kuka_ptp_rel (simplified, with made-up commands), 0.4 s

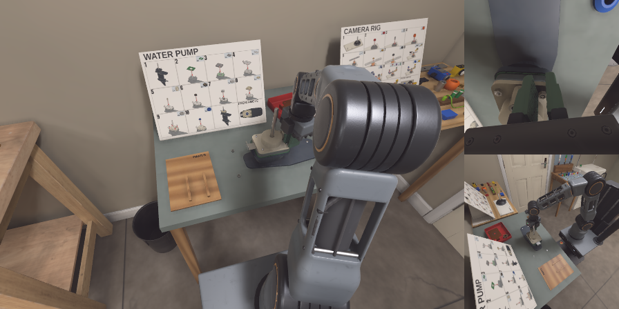R joints 23 13 107 2 59 -128, 448 -156 97, 2 3 -100, -97 -24 -3, 14. Torso joints 424. Base. Head -14 49. Camera 15 146 590, 64 -16 -75, -25 -97 0

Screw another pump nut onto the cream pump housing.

PTP_REL {A1 -0.03, A2 0.06, A3 -0.13, A4 -0.21, A5 0.23, A6 -0.01}
GRIP(0.0)
